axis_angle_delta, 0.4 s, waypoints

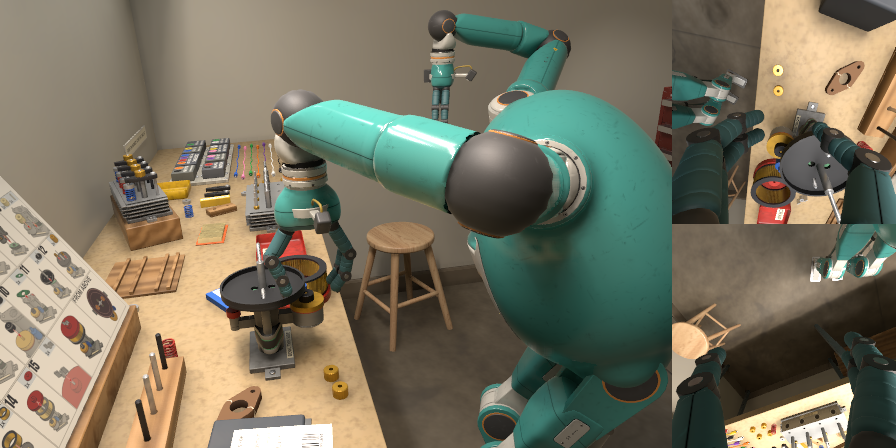R 248 -401 1081, 0 0 -100, 0 100 0, 126, tips 0 -75 146, 12 74 147, -12 74 147. L 361 368 1011, 1 0 -100, 86 51 1, 53, tips 0 40 146, 12 -30 147, -12 -29 147. Base. Camera 125 1020 1374, 27 -89 -37, -96 -26 -6

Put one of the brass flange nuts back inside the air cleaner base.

right position: 0.0 0.0 0.0
left position: -1.7 0.7 -8.4; rotation: 0.00 0.03 1.00 17.9; gripper: 3.5; thumb: 0.0 -1.5 -0.2; index: 0.0 1.0 -0.2; middle: 0.0 0.9 -0.2
base: 0.0 0.0 0.0
